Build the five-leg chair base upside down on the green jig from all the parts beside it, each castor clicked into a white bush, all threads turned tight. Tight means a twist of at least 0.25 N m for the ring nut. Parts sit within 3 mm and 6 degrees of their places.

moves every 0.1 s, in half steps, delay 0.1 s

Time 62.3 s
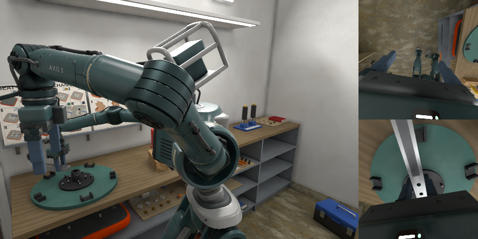C514 R347636511500600500525500597030e420565524 L428553364499600500475500597110e494511329

R500518500
R498502499501500502500
R499498502
hold
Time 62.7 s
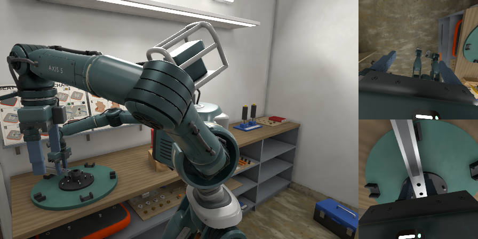C514 R348641511500600500529500596030e420568523 L428553364499600500475500597110e494511329

hold
hold
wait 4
R504500501
R510504501
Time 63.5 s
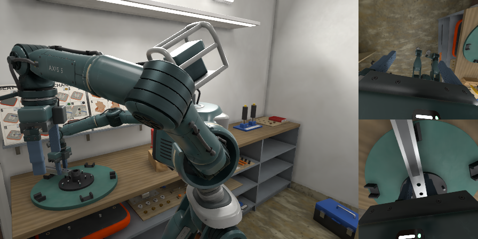C514 R348641511500600500528500596030e420568524 L428553363499600500475500597110e494511329

R508506500
R502504501
R498506499500502500500
R498506499
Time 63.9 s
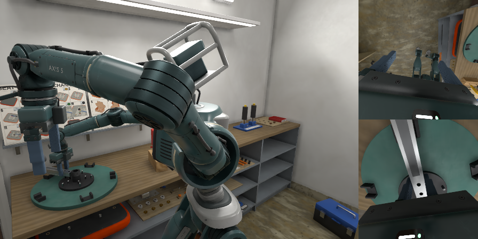C514 R349643512500600500529500596030e421568526 L428553363499600500475500597110e494511329

R498510499501500502500
R498512499
hold
R498502501
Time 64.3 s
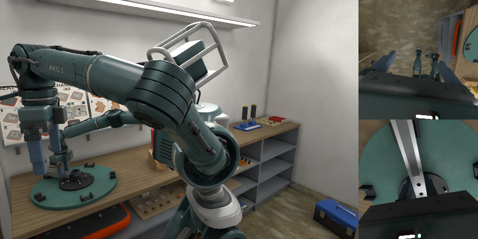C514 R349645511500600500529500596030e420569524 L428553363499600500475500597110e494511329

hold
hold
R498508501
R498516501
R498512501
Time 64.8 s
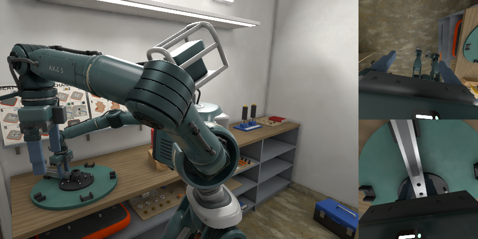C514 R349647511500600500529500596030e420571523 L428553363499600500475500597110e494511329

hold
R498502501
hold
R498504501500500500513
hold
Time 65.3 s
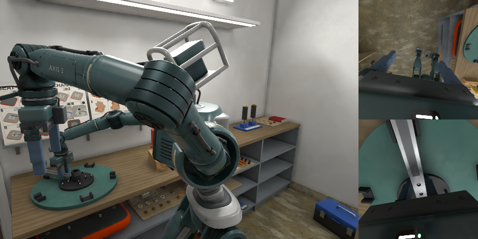C514 R349648511500600500529500596030e420571523 L428553363499600500475500597110e494511329

hold
hold
R502498501
R500486500
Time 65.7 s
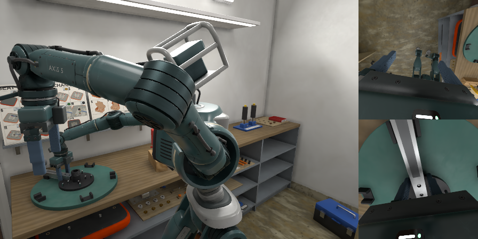C514 R349648512500600500529500596043e420571523 L428553363499600500475500597110e494511329

R501472498
R504454493500502500500
R506442485500506500500
R515448460501514502500e504460518
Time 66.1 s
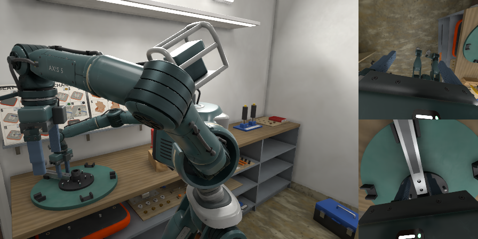C514 R349642511500600500530500596043e421568526 L428553363499600500475500597110e494511329

R524462432503522505500
R531474415502528507500
R532480409503530505500
R533482407503532505500
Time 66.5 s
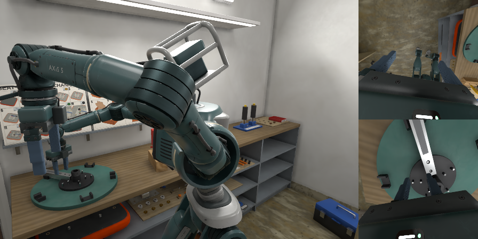C514 R354633498496600502544500590043e422561529 L428553363499600500475500597110e494511329

R533484407503532505500e489478472
R534484410503532505500
R534482410503532505500
R533484414503530505500
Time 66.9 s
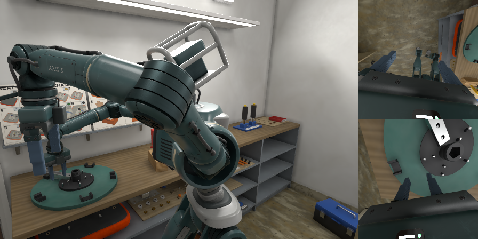C514 R361629477493600506564500577043e419556523 L428553363499600500475500597110e494511329

R530486419503528505500
R523490438503522503500e489486456
R513494464502512501500
R506496485500506500500
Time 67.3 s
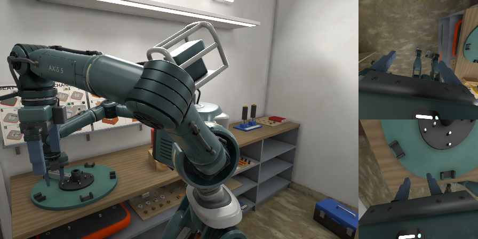C514 R368626460492599510578500562043e416554513 L428553363499600500475500597110e494511329

R502498494
hold
hold
hold
hold
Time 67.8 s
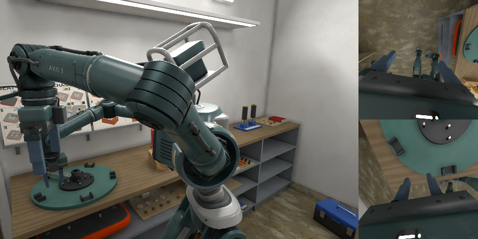C514 R369625458492599510580500560043e416553511 L428553363499600500475500597110e494511330

R499502502
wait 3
B499500500
B496498500
R502500501 B491496500
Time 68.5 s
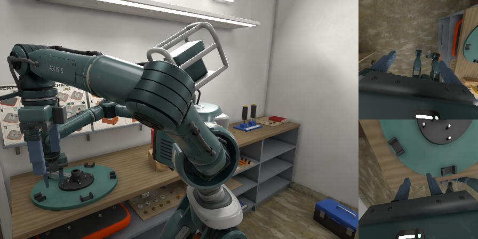C514 R369626458492599510580500560043e416554512 L428553363499600500475500597110e494511330

B487495500
B482493500
B478491500
B474489499
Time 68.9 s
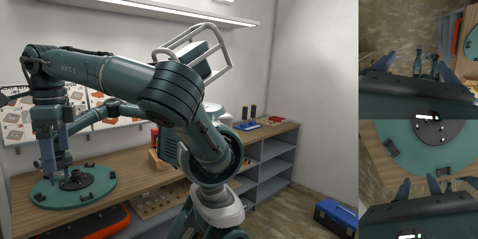C514 R373626462492599511580500560043e421554515 L433553367499600500475500597110e499511333

B470488499
B466486500
B462484500
B459483499
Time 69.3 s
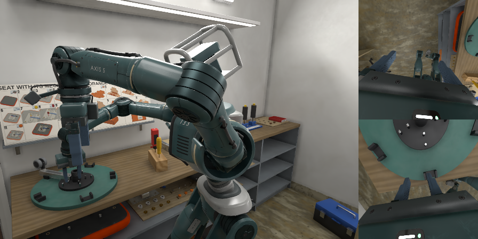C514 R385626470492599511580500560043e432554524 L444553376500600500475500597110e510511342

B455482499
B452481500
B449479500
B447478499
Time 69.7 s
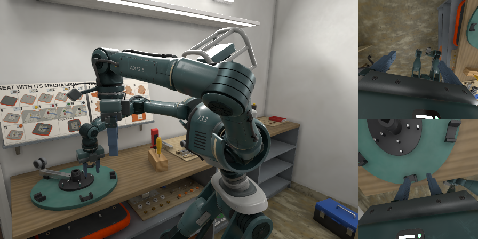C514 R402626483492599511580500560043e449554537 L461553389499600500475500597110e527511355

B443476499
B441476499
B439475499
B438475499
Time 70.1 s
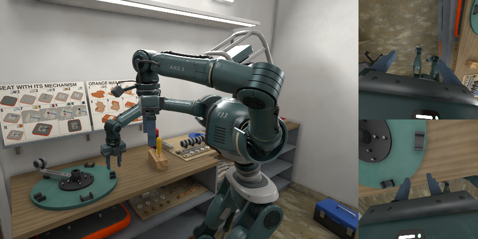C514 R423626500492599511580500560043e471554554 L482553405499600500475500597110e548511371

B436474500
B435473500
B434473499
B433473499
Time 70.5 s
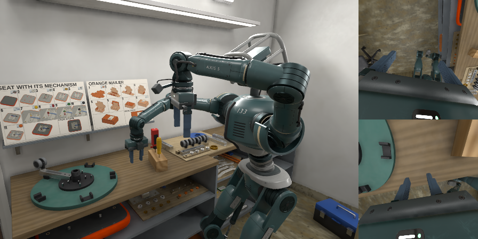C514 R448626519492599511580500560043e496554572 L507553424499600500475500597110e573511390

B432472499
B432472499
B432472499
B432472499
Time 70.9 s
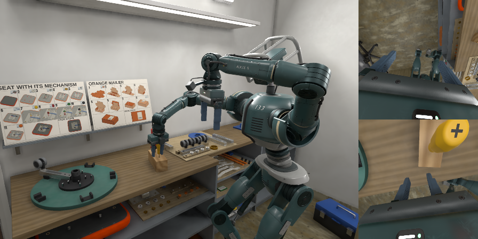C514 R474626539492599511580500560043e522554592 L533553444499600500476500597110e598511409

B433473499
B434474499
B435474499
B438474500
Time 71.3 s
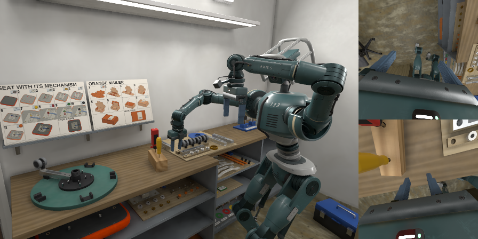C514 R500626559492599511581500559043e548554611 L559553463499600500476500597110e624511428

B439475500
B441476499
B444477499
B446478499
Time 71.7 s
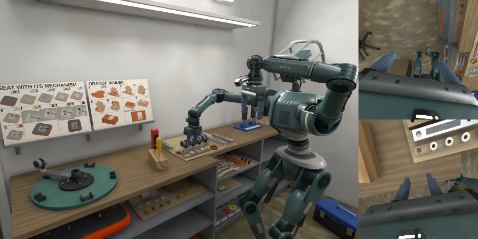C514 R524626576492599511581500559043e572554629 L582553481499600500476500597110e647511446

B449479499
B452480500
B455482500
B460484499
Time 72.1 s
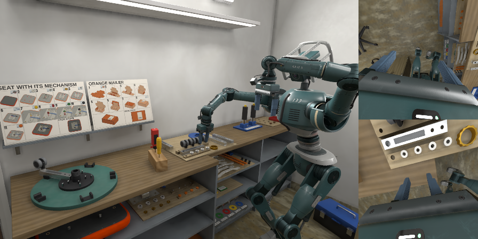C514 R544626591492599511581500559043e592554644 L602553496499600500476500597110e667511461

B463485499
B467486500
B470487500
B474489500
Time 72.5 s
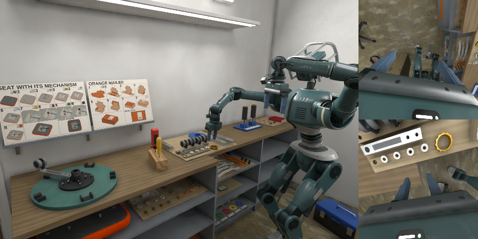C514 R559626602492599511581500559043e607554655 L617553506499600500477500597110e682511471

B479492500
B483493500
B487495499
B491497499
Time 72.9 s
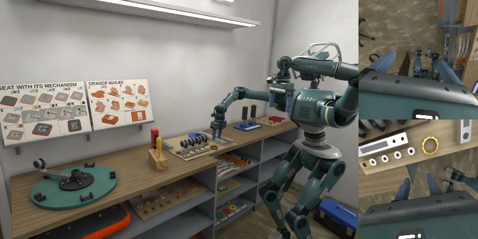C514 R567626608492599511581500559043e616554661 L625553513499600500477500597110e690511478

hold
hold
hold
hold
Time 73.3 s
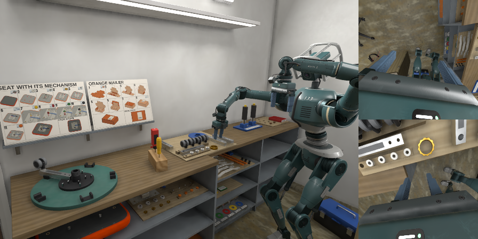C514 R569626610492599511581500559043e618554663 L627553514499600500477500597110e692511479

hold
R483504502502500501495
R461510506505498503500
R433518511507498506500
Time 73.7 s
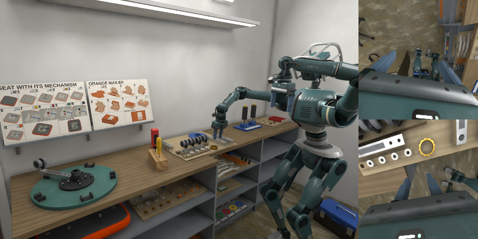C514 R568626610492599511581500559043e617554662 L627553514499600500477500597110e692511479

R410524514510498509500
R410532514510498509500
R418536512510496509500
R440538509
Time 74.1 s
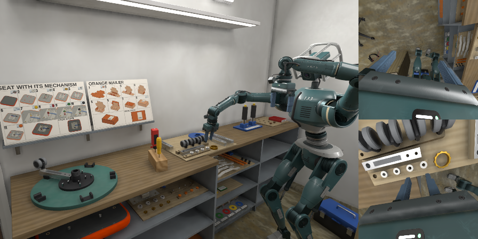C514 R551631613487598517580500560038e615560649 L627553514499600500477500597110e692511479

R472538503503498503500
R491528502501500502500
R498512499
hold
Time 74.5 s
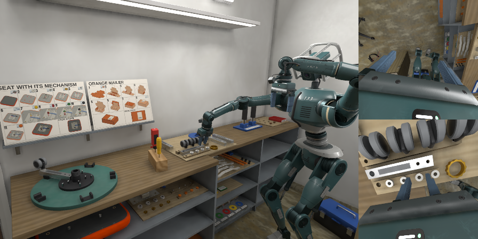C514 R543639614485597520579500561038e616568638 L627553514499600500477500597110e692511479

hold
hold
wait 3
R498498499
hold
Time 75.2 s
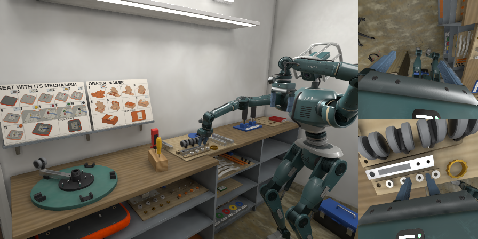C514 R543639614484597520579500561038e616569638 L627553514499600500477500597110e692511479

hold
R501504498
R500518500
R502534501
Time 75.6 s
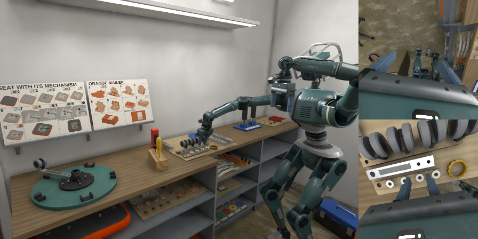C514 R543639614484597520580500561038e616569638 L627553514499600500477500597110e692511479

R502540501
R500536500
R500520500
R500506500
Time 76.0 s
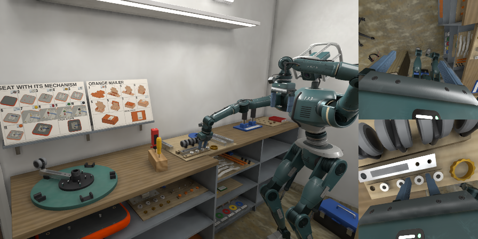C514 R543647614484597521580500561038e617574635 L627553514499600500477500597110e692511479

hold
hold
R500500500500500500462
hold
hold
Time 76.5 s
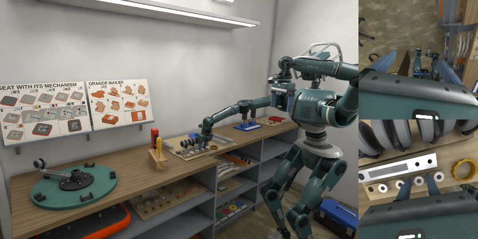C514 R543648614484597520579500561032e617574635 L627553514499600500477500597110e692511479

hold
hold
hold
R498492499
R498478499
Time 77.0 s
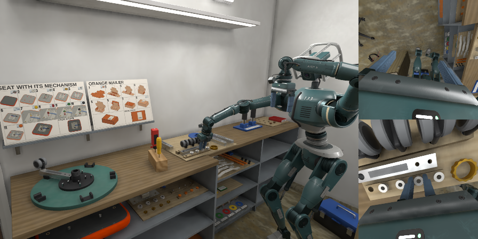C514 R543648614484597520579500561024e617574635 L627553514499600500477500597110e692511479

R500460500e494464521
R501444502
R506436516500500500500
R515436531502500501500
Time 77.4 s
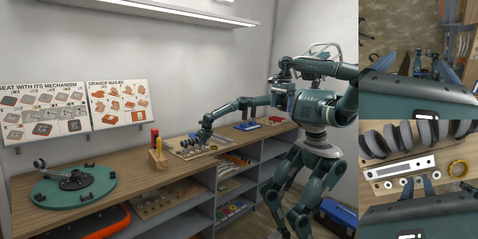C514 R543639615484597521579500561024e615568638 L627553514499600500477500597110e692511479

R524448552504500501500
R532464575503500503500
R539482589503500503500e518466604
R542490594504500501500e528470598
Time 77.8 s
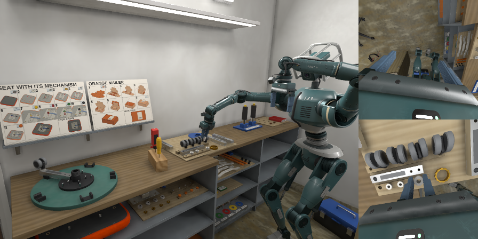C514 R547628626482596523579500561024e616558657 L627553514499600500477500597110e692511479

R542494592506500502500e534480592
R542496594505500503500e539486589
R543496596505500503500e546488586
R543496596e548492579
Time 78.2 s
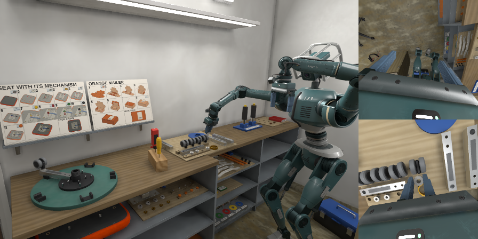C514 R557626647479594526579501561024e624553678 L627553514499600500477500597110e692511479

R542494594503500503500
R542496594505500503500
R541496596505500503500
R541496596505500503500
